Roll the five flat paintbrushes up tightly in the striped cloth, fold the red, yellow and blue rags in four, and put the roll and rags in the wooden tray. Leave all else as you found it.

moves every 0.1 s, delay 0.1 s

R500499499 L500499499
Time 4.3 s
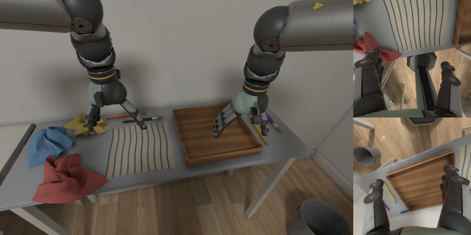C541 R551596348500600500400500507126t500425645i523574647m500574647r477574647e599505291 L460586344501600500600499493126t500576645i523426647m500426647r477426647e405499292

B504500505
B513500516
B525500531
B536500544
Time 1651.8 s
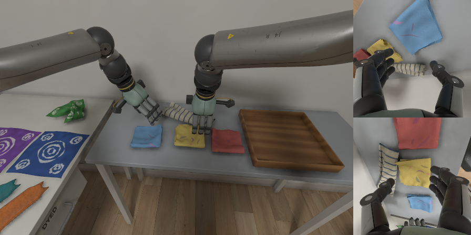C541 R523610373501597525493525403079t500451645i523547647m500547647r477547647e575514305 L472609383530594516425513565080t500550645i523452647m500452647r477453647e405538313

R497500504506500499500 L501500499509511509500
R497500503506500500500 L501499499509511508500
R497500503506500500500 L501500499509511508500
R498500504506500500500 L500501498509511509500
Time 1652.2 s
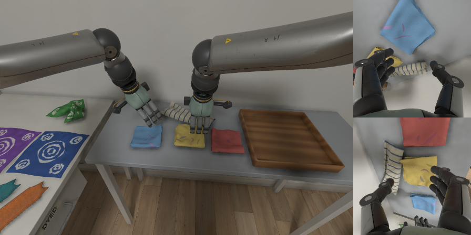C541 R522610376502594533493534406080t500450645i523548647m500548647r477548647e574514306 L472610383521595525437494577080t500550645i523452647m500452647r477453647e406535313

R498500504506500499500 L501501498509511509500e504492500
R498501504506500499500 L501500498509511509500
R497500504506500500500 L501500498509511509500
R497500504506500500500 L501501498509511509500
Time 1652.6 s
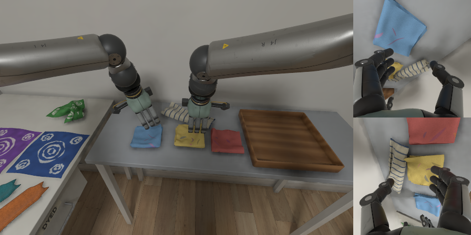C541 R521611378503591541493542409080t500450645i523548647m500548647r477548647e574515306 L472611383513593535453475584080t500550645i523452647m500452647r477453647e406532313

R497500504506500499500 L501501499509511509500
R497501503506500499500 L500501498509511508500
R497501503507500500500 L500501498509512508500
R497500503507500500500 L500501498509511509500
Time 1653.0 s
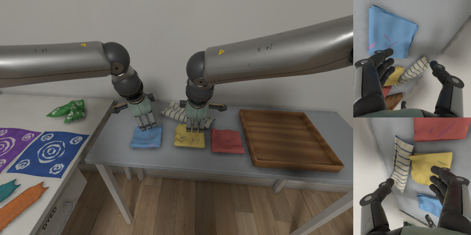C541 R519611380504587550494550413080t500450645i523548647m500548647r477548647e572515306 L472611383508589545472459587080t500550645i523452647m500452647r477453647e406531312

R498501503506500499500 L501501498509511509500
R498502503506500499500 L501501498509511509500
R498502503506500500500 L500502498509511508500
R497506503505500500500 L500506498508510508500
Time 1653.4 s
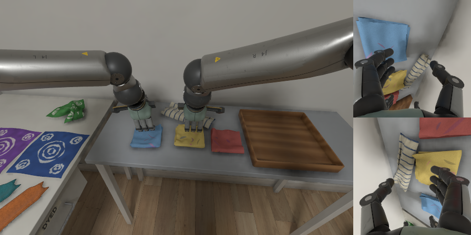C541 R518612382504582557494558418080t500450645i523548647m500548647r477548647e571516307 L472612383505583556493445583080t500550645i523452647m500452647r477453647e406531312

R497511503504500500500 L500510498507508506500
R499519502503500500500e492512506 L500518496504505504500
R500523500 L500523495
R500519499 L500519496
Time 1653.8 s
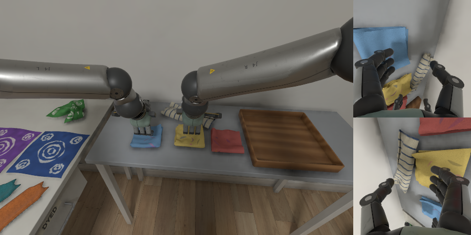C541 R516618384504579561494562421080t500450645i523548647m500548647r477548647e569519309 L472618383504579561506438579080t500550645i523452647m500452647r477453647e405533312

R501512498 L500511497e501505502
R501504498 L501504497e501501501
R500501498 Le502500501
hold
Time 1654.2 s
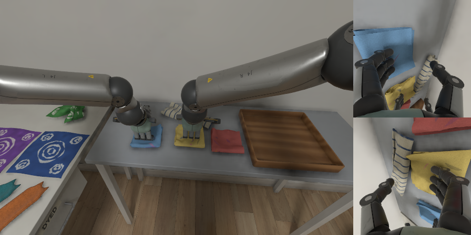C541 R516623384504579562494562422080t500450645i523548647m500548647r477548647e568522310 L472623382504579561506438579080t500550645i523452647m500452647r477453647e405535313

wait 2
R501499499
hold
L500500499
R501500499
R500500499 L500500499
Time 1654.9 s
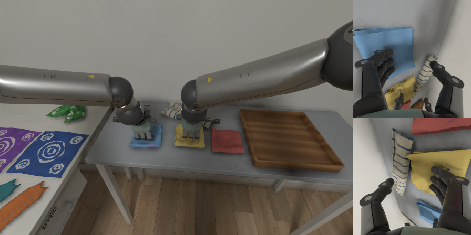C541 R516623384504579562494562422080t500450645i523548647m500548647r477548647e568522310 L472623382504579561506438579080t500550645i523452647m500452647r477453647e405535313

R500501499500500499500 L500500499
R499501499 L499501499
R500501499 L499502499500500499500
R500501499
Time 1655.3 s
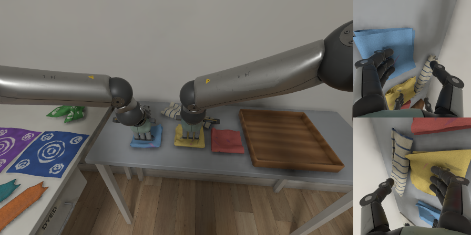C541 R516624384505579561495562421080t500450645i523548647m500548647r477548647e567523310 L471623382504579561506438579080t500550645i523452647m500452647r477453647e405536313

R500501499 L500501500
R500501499 L499501500
R500501500 L499501499
R499502499e501508503 L499501499
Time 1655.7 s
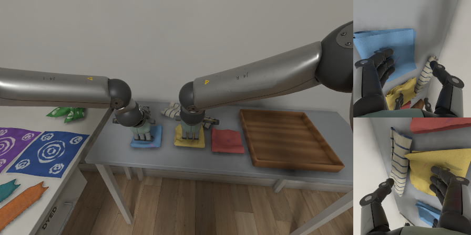C541 R516625384505579561494562421080t500450645i523548647m500548647r477548647e567524311 L471625382505579561505439579080t500550645i523452647m500452647r477453647e404537313

Re504509503 L500501499
R501501499 L500501499
R501501500e503509503 L501501499
R500502499e502508503 L501502499
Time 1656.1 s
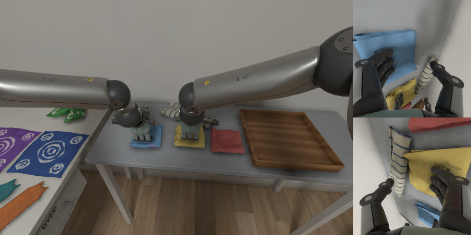C541 R515626384505579561494562421080t500450645i523548647m500548647r477548647e567526311 L470625382505579561505438579080t500550645i523452647m500452647r477453647e404537313

R501502499 L501502499
R501502499 L501502499
hold
R501499499 L501499499
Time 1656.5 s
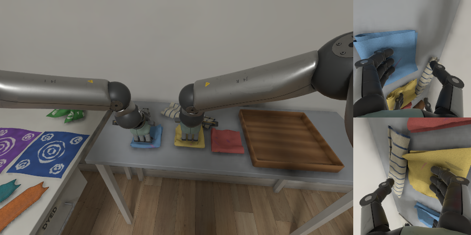C541 R515627384505579561494562421080t500450645i523548647m500547647r477548646e568528312 L470627382505579561505438579079t500550645i523453647m500452647r477453647e404538313

hold
Li500499500r500499500
Ri500501500m500501500r500501500 Lm500499500
Lm500499500
Lm500499499
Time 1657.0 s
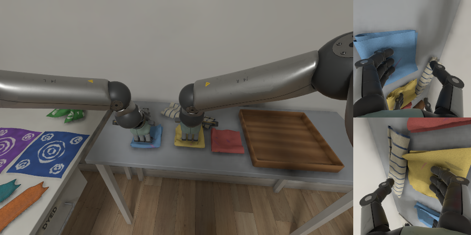C541 R515627384505579561494562421080t500450645i523548647m500547647r477548646e568528312 L470626382505579561505439579079t500550645i523453647m500452647r477453647e404538313

R500499499 L500499499
R500499498 L500499498r500498499
R500498497 L501498497i500498499
R500497495 L501497495
R501497494 L500496494i500499500m500500501r500499500
R501498492 L500497493r500500501
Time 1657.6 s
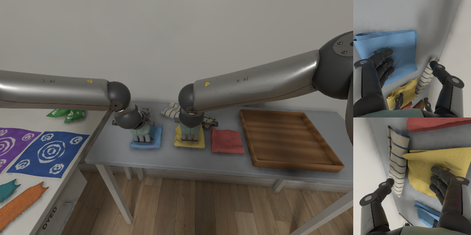C541 R515627383505579561494562421080t500450645i523548647m500548647r477548646e568527312 L470626381505579561505439579080t500550645i523452646m500452646r477451646e404537313

R500499490 L500499492r500501501
R499499490 L500499492i500501500
R499499490 L500499492r500501500
R500499490 L500499492
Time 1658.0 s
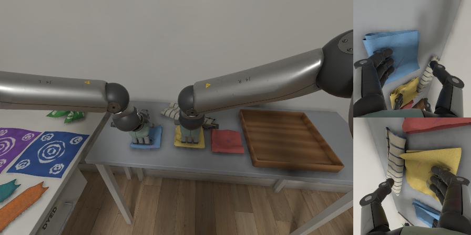C541 R515626380505579561494562421081t500450645i523548647m500548647r477548646e569526312 L470626378505579561505438579080t500550645i523451646m500452647r477452647e403537312

R501499490 L500499492
R500499491 L500499491
R500499491 L500499492
R500499491 L500499493
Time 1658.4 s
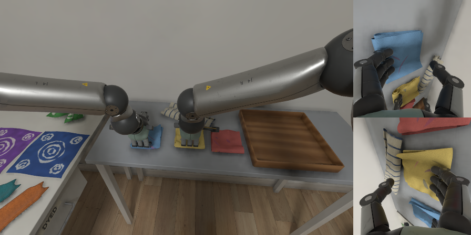C541 R515626376505579561494562421081t500450645i523548647m500548647r477548646e569526311 L470626375505579561505438579080t500550645i523452646m500452647r477452647e402537312

R500499493 L500499494
R500499495 L500499495
R501499496 L501499497
L501499498
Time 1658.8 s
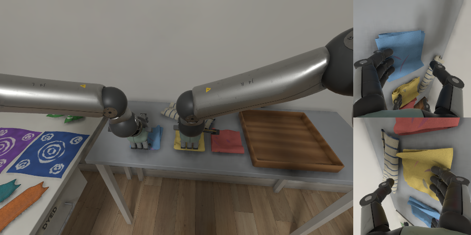C541 R514626373505579561494562421081t500450645i523548647m500548647r477548646e569525311 L469626373505579561505438579080t500550645i523452646m500452647r477452647e401537311

hold
hold
R500498499 L501497499
R500496500 L501495500
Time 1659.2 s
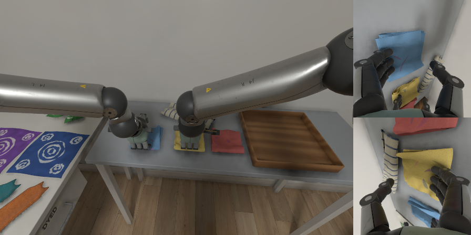C541 R515626373505579561494562421081t500450645i523548647m500548647r477548646e570525311 L470626373505579561505438579080t500550645i523452646m500452647r477452647e401537311

R501493502 L501493501
R502492504 L501492503
R502494508 L502494507
R502497511 L502496510
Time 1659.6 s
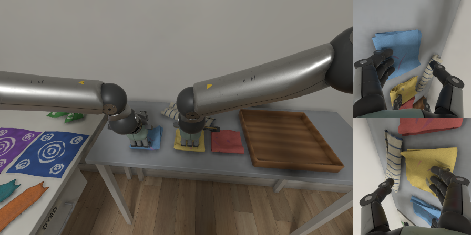C541 R515624375505579561494562421081t500450645i523548647m500548647r477548646e570524311 L470623374505579561505438579080t500550645i523452646m500452647r477452647e401536311

R502499513 L502498511
R502499512 L502499511
R501502509 L502502507
R501505505 L501505504
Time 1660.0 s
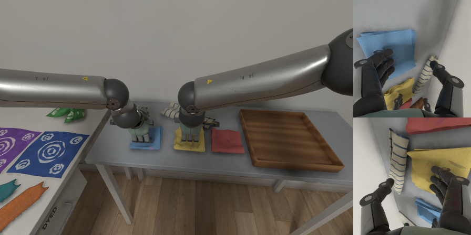C541 R515624380505579561494561421081t500450645i523548647m500548647r477548646e570525311 L470623379505579561505439579080t500550645i523452646m500452647r477452647e402536312

R501505502 L500505502
R501504500 L500503501
L501501499
hold
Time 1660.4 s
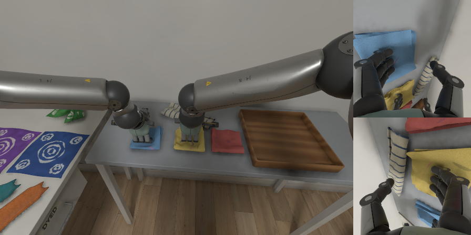C541 R515626381505579561494562421081t500450645i523548647m500548647r477548646e569527312 L470625380505579561505439579080t500550645i523452646m500452647r477452647e403538312

hold
hold
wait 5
R500500499500499501500 L501500499e503497501
R500501499 L501502499500500501500e504499502
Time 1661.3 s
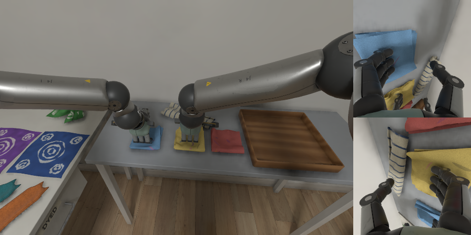C541 R515626382505579561495562421081t500450645i523548647m500548647r477548646e569527312 L470625380505579561505438579080t500550645i523452646m500452647r477452647e403538312

R501503498 L501503498e503502502
Re497501501 L500502498
R500501499 L500501498
hold
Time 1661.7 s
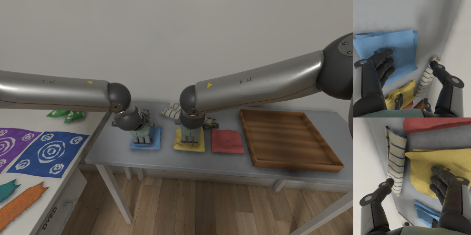C541 R515627381504579561495562421081t500450645i523548647m500548647r477548646e570528312 L470627380504579561506439579079t500550645i523452646m500452647r477453647e404538313

Lr500499500
hold
Lm500499500
Lm500498499
Lr500498500
R501499498 Li500499501
R501498497 L500499498
R501498495 L500498495r500497500
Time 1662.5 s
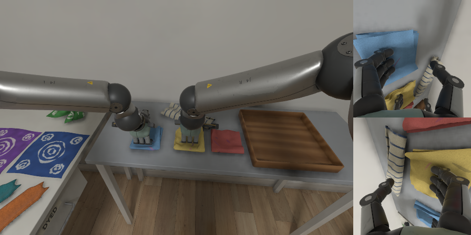C541 R515627381504579561495561421080t500450645i523548647m500548647r477548646e570528312 L470627380504579561506439579080t500550645i523453647m500452646r477453647e404538313

R500498494 L500497494i500498500
R500498492 L500497493
R500498491 L501498492m500500501
R499498490 L501499492i500500499r500500499
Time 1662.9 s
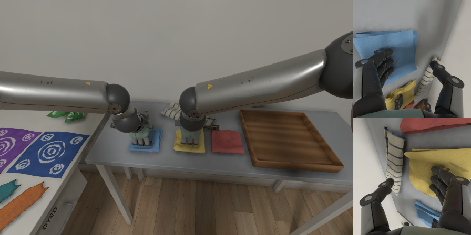C541 R515627379504579561495561421081t500450645i523548647m500548647r477548646e570527312 L470626377504579561506439579081t500550645i523452647m500451646r477451647e403537312

R499499490 L500499492r500501500
R500499490 L499499491m500501500
R500499490 L500499492
R500499491 L500499492
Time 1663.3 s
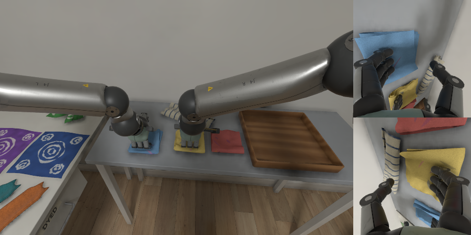C541 R515627375504579561495561421081t500450645i523548647m500548647r477548646e571526311 L470626374504579561506439579080t500550645i523452646m500452647r477452647e402537312

R500500491 L500499492
R500499491 L500499493
R500499492 L500499493
R500499494
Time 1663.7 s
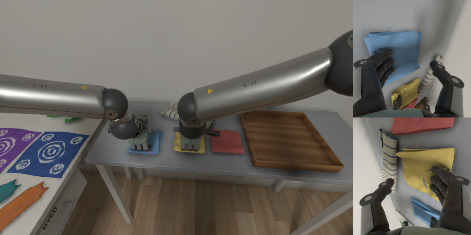C541 R514627371504579561495561421081t500450645i523548647m500548647r477548646e571526311 L470626371504579561506438579079t500550645i523452646m500452647r477452647e401537311

R500499496 L501499497
L501499498
hold
hold
R501498499 L501497499
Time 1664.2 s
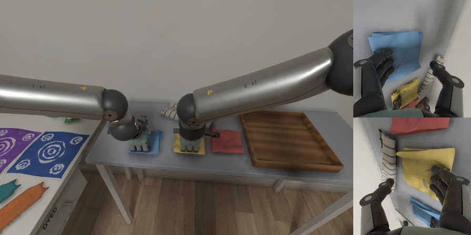C541 R514627370504579561495561421081t500450645i523548647m500548647r477548646e571525311 L470626370504579561506439579079t500550645i523452646m500452647r477452647e401537311

R501496500 L501495500
R501493503 L501493502
R502491506500501500500 L501492504
R502493510 L501494506
